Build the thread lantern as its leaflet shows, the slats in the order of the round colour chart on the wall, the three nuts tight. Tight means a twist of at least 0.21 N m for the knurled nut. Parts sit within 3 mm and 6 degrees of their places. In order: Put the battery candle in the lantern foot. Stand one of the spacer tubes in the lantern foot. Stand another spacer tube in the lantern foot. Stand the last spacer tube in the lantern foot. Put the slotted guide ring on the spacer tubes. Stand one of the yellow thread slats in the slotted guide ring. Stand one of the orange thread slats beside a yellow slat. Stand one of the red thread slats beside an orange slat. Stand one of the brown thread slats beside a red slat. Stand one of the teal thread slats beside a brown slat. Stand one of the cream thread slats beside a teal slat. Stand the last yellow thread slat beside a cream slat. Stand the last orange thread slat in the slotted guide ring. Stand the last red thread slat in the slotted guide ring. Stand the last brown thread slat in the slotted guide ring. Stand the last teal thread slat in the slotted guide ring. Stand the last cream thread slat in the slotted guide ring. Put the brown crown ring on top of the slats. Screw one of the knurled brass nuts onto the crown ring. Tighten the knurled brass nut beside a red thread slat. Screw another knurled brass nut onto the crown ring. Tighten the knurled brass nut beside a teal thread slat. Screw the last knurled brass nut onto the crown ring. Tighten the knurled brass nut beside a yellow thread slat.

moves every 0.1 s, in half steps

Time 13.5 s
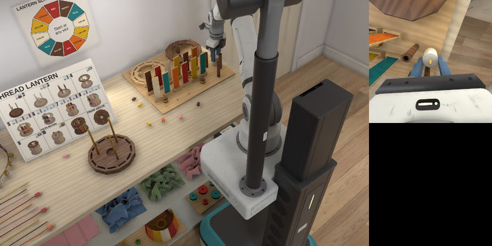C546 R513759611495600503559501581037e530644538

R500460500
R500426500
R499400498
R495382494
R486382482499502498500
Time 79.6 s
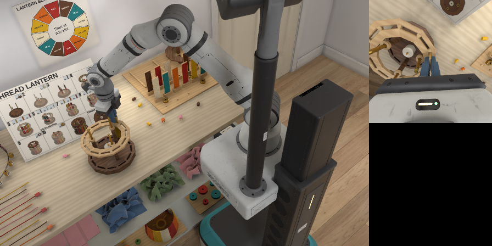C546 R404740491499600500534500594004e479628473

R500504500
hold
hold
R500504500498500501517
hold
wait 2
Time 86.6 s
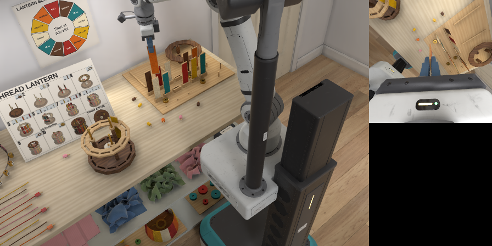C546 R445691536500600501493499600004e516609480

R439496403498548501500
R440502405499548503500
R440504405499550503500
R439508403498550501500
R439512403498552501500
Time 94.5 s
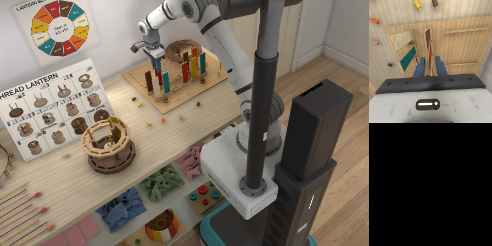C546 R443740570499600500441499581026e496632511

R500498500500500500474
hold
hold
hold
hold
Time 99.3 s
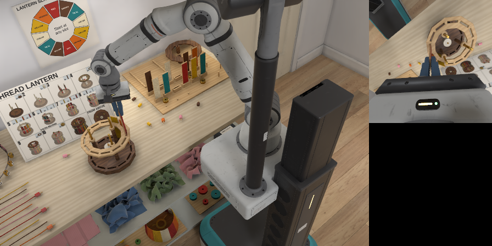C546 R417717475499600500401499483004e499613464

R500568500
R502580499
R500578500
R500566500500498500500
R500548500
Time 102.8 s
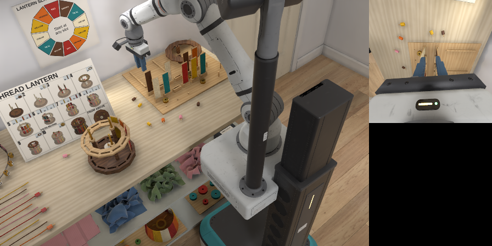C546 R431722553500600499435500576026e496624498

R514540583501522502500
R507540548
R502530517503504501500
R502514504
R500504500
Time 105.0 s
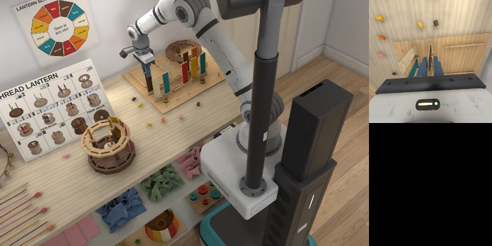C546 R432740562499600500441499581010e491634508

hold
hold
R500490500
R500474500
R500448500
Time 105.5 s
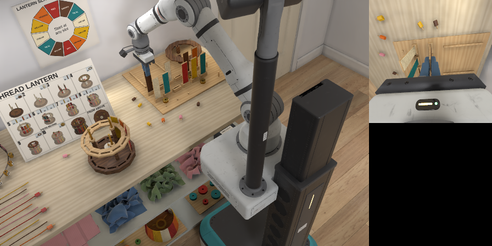C546 R432738562499600500441499581004e492633507

R500418500
R499396498
R498386492500498500500
R497388477499494498500
R495394460499488498500
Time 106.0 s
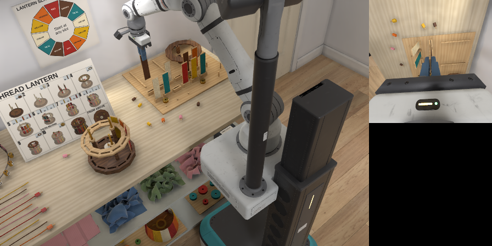C546 R432714560499600500439499580004e497625501

R491406439500484500500
R486420421500480500500
R485436406498478501500
R482452396497478499500
R481464390499478498500
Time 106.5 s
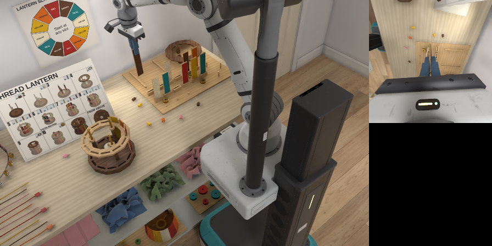C546 R429695540499600500427499568004e503616488

R482474388500480500500
R481484386500480500500
R481490386498482501500
R481496384498482501500
R481500386498484501500
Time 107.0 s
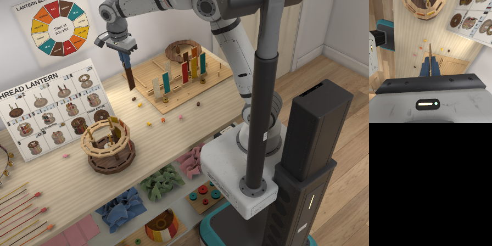C546 R424691512499600500417499555004e507611475

R483502385499482498500
R481504386499482498500
R481508384500482500500
R481514386498482501500
R482524388498484501500
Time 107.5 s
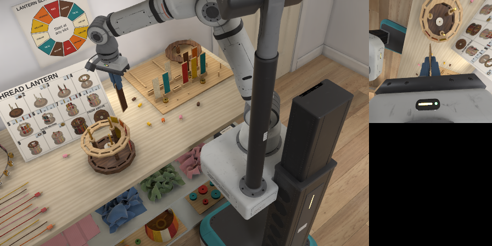C546 R420693483499600500409499542004e508609465

R482536395498486501500
R486550413500490500500
R491562444
R496564475498498501500
R499556494
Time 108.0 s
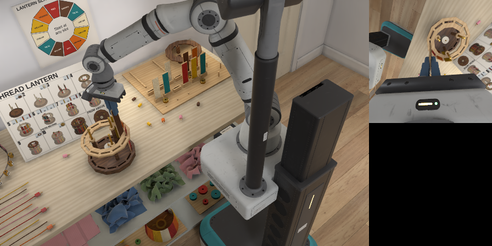C546 R417705464499600500406499535004e503611460

R500536500
R500516500500500500500
hold
hold
hold
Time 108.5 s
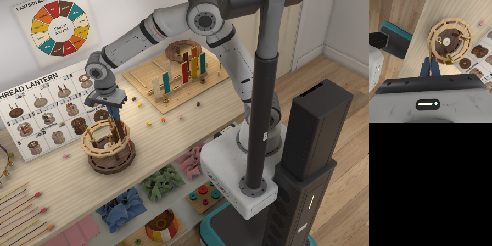C546 R417710464499600500406500535004e501612460

R500506500
R500514500
R500520500
R500524500
R500536500
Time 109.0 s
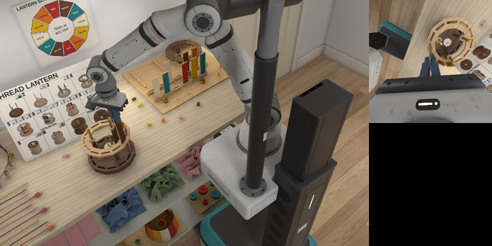C546 R417715464499600500406500535004e499613460

R500550500
R500568500
R502578499
R500576500
R502566499
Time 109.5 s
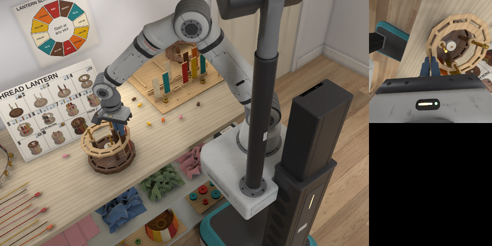C546 R416732464500600500406500535004e492617461

R500550500
R502534499
R500526500
R500520500
R500514500
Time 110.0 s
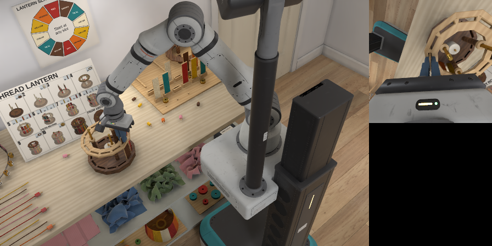C546 R416740464499600500406499535004e487620461

hold
hold
R500504500499500498522
hold
hold
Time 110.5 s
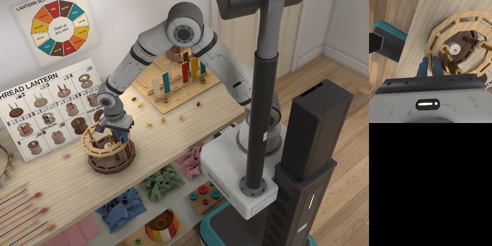C546 R416741464500600499406500535019e486621461

hold
hold
hold
R500490500
R501474502
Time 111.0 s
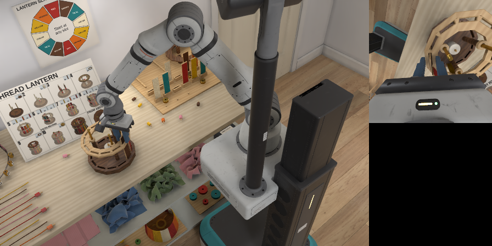C546 R416739464500600499406500535026e487620461

R506452515501502502500
R515432537501506502500
R526426563500512500500
R534436584499518498500
R537454598499522498500
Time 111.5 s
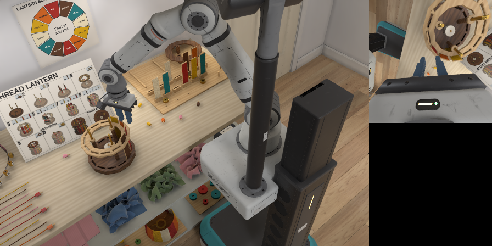C546 R422724478499600499410500543026e497614465

R541468605500522500500
R542478607500522500500
R543486609502522499500
R543492609502522499500
R544496610502520499500
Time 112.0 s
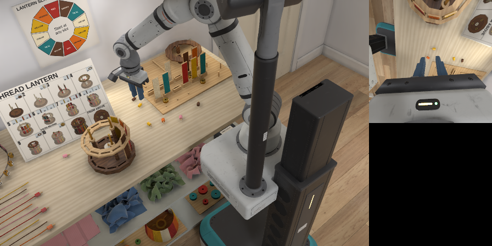C546 R432720505499600499420500560026e505612474

R544498610500520500500
R544500610500520500500
R544500610502520499500
R544502610502518499500
R543506609502518499500
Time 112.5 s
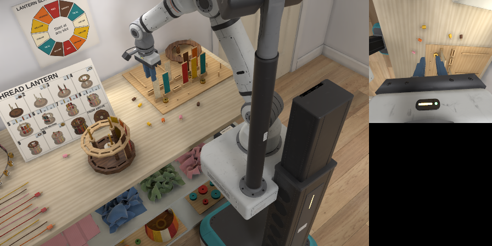C546 R443720533499600499431500572026e507613484

R541510609502520499500
R541518605502518499500
R538528600502514499500
R531538578500510500500
R519540544
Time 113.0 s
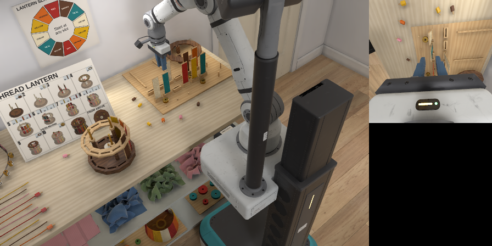C546 R452726556499600499441500580026e507618498

R506532517
hold
hold
hold
hold
hold
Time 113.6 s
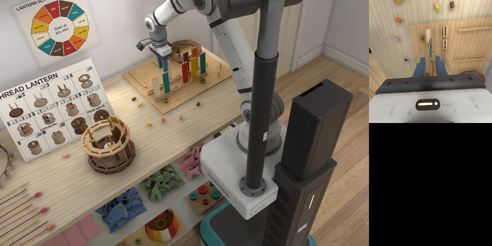C546 R452729557499600499441500580026e506620500

R500512500
R500524500
R500538500
R500542500
R500538500
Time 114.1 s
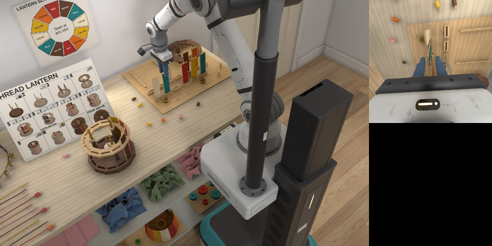C546 R452737557499600499441500580026e504622502

R499530498
R500516500
hold
hold
hold
R499500498500500500474
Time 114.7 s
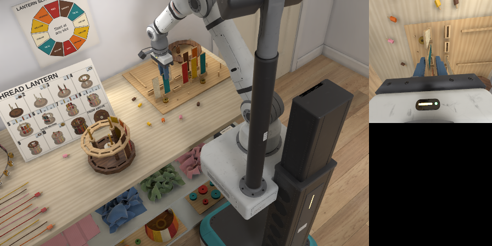C546 R452740557499600500441500580026e502624504

hold
hold
hold
hold
hold
R500498500
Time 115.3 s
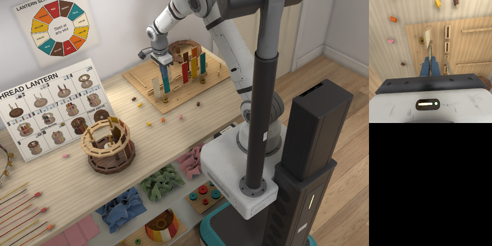C546 R452740557499600499441500580004e502624504

R500484500
R501464502
R501432502
R500406500
R500390500
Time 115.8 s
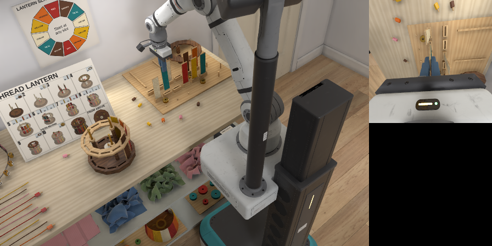C546 R452728557499600500441500580004e506620500

R499386498
R497388495
R494394483500500500500
R482408457
R470426430
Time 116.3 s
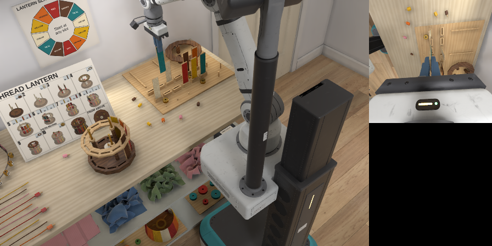C546 R451701553499600500441499580004e513613491

R462448409500498500500
R459464399
R457476396500498500500
R455482395
R456488392
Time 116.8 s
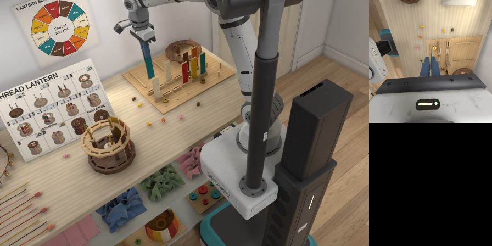C546 R441692529499600501440499580004e515609478

R456492392498498501500
R456494392
R455498395498498501500
R456500394
R456504392498498501500
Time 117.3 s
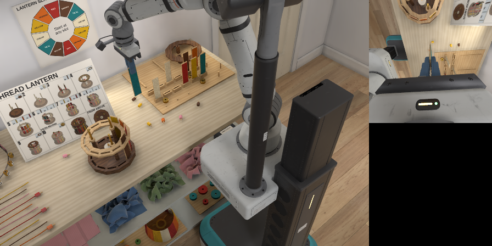C546 R430691502499600500439499579004e514608470

R456506392500496500500
R454508393
R455512395
R457518396498498501500
R458528398
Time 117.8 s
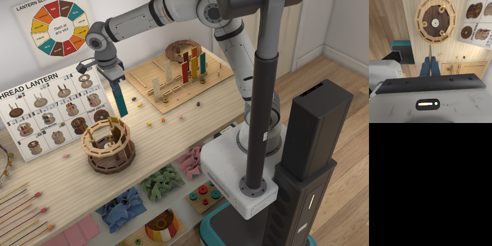C546 R419693475499600500437499578004e507609463

R458538402498498501500
R462556414
R470566430498498501500
R483562459
R494546483
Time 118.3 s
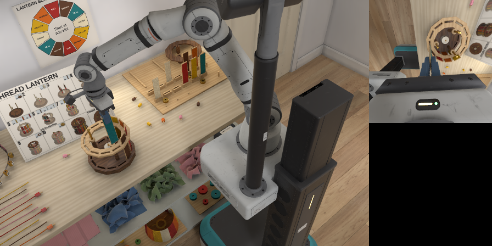C546 R411707456499600500436500577004e497614457

R499526498
hold
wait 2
R500498500
hold
R500498500
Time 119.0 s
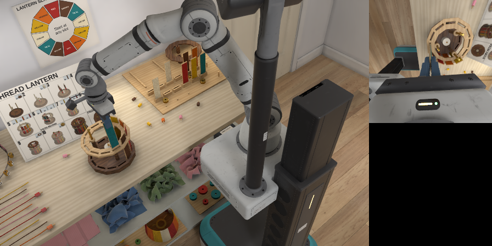C546 R410710455499600499436500577004e496614457

R500498500
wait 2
R500506500
R500514500
R500520500
R500524500
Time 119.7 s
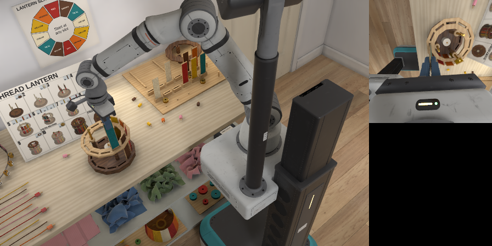C546 R410712455499600499436500577004e495615457

R502536499498500501500
R502552499
R500570500
R500578500
R502578499
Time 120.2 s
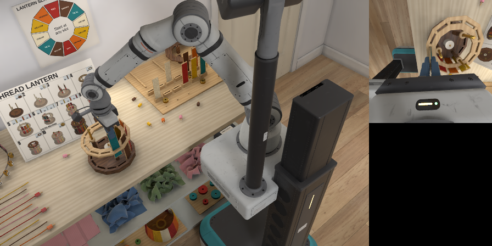C546 R410726455499600499436500577004e490618457

R500566500
R500548500
R500534500
R503524501
R503522501
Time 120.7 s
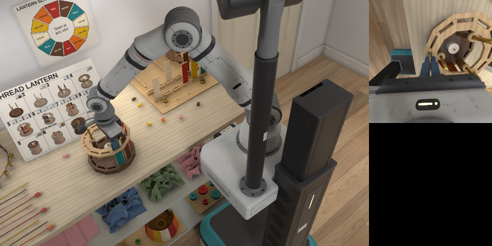C546 R410738455499600499436500577004e484622457

R500516500
hold
hold
R500502500500500500517
hold
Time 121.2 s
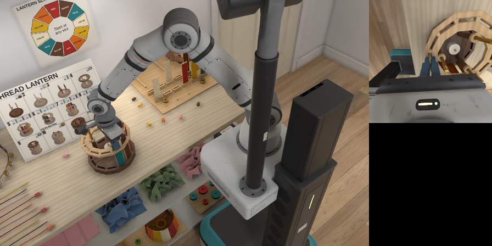C546 R410740456499600499436500577005e483623457

hold
hold
hold
hold
R500492500
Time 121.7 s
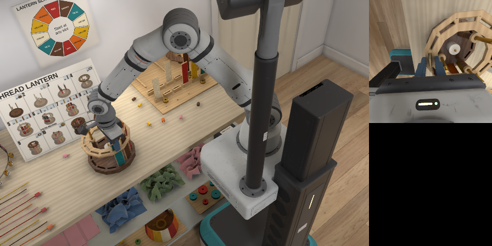C546 R410740456498600499436500577021e483623457

R500476500
R500450500
R500424500
R502416508
R507430523
